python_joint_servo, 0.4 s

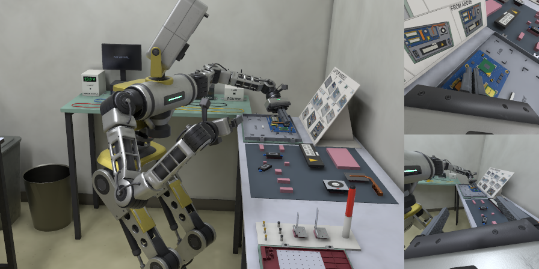R joints 34 24 -6 110 -62 88 -62, 367 -81 1008, -22 97 -8, 90 23 36, 110. L joints 91 116 -104 77 -33 65 -87, 287 610 839, 70 -38 -60, -48 -88 0, 4. Torso joints 282. Base. Camera 1055 -1197 1415, -54 78 -32, 82 57 2
right.servo_j([0.594, 0.425, -0.106, 1.925, -1.083, 1.542, -1.085])
right.gripper.move(0.110)
left.servo_j([1.592, 2.029, -1.817, 1.352, -0.575, 1.127, -1.520])
left.gripper.move(0.004)
torso.move(0.282)
base.move(0.000, 0.000, 0.000)

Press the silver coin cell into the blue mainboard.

right.servo_j([0.596, 0.423, -0.109, 1.924, -1.086, 1.541, -1.084])
left.servo_j([1.612, 2.013, -1.878, 1.333, -0.551, 1.106, -1.560])
left.gripper.move(0.007)
base.move(0.000, 0.000, -0.001)
